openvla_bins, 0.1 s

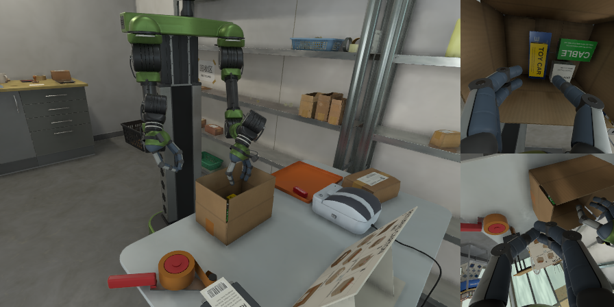R -193 50 918, 54 83 16, 68 -54 50, 0, tips 0 -4 145, 12 4 146, -12 6 146. L 33 102 1031, -3 92 38, -72 24 -65, 48, tips 0 33 146, 12 -32 147, -12 -32 147. Base. Camera 666, 4 -92 -39

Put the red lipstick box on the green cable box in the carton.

128 128 128 128 128 128 0 128 128 128 128 128 128 128 128 128 139 118 130 123 138 123 79 128 126 128 128 130 128 128 130 128 128 128 128
